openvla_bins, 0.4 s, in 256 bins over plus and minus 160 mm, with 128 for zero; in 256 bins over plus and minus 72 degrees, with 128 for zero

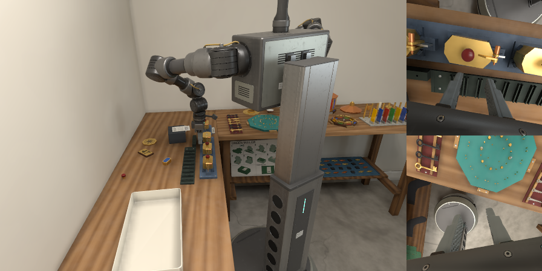R 421 -279 1636, 4 90 44, 87 -25 43, 40. L -15 25 1450, 4 90 44, -8 44 -89, 38. Base. Camera 762, -4 -90 -43

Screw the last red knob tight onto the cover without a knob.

128 128 128 128 128 128 92 83 139 109 125 75 103 87 128 128 128
